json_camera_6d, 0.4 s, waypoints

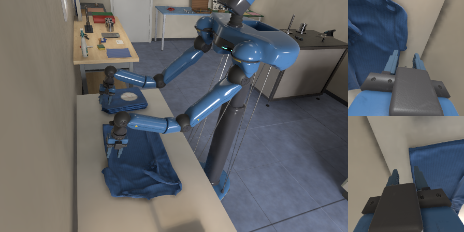R -458 -91 1465, -32 80 51, 89 7 45, 43. L -305 193 1113, -32 80 51, -89 -6 -46, 42. Base. Camera 1061, 10 -79 -60
{"right": {"position": [-0.458, -0.091, 1.465], "rotation": [-0.319, -0.597, 0.737, 0.892, 0.075, 0.447], "gripper": 0.043}, "left": {"position": [-0.305, 0.193, 1.113], "rotation": [0.336, 0.597, -0.729, -0.886, -0.063, -0.460], "gripper": 0.042}, "base": [0.000, 0.000, 0.000]}

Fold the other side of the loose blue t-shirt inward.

{"right": {"position": [-0.468, -0.012, 1.525], "rotation": [-0.319, -0.596, 0.737, 0.892, 0.075, 0.446], "gripper": 0.043}, "left": {"position": [-0.316, 0.272, 1.173], "rotation": [0.336, 0.597, -0.729, -0.886, -0.063, -0.460], "gripper": 0.042}, "base": [0.000, 0.000, 0.000]}
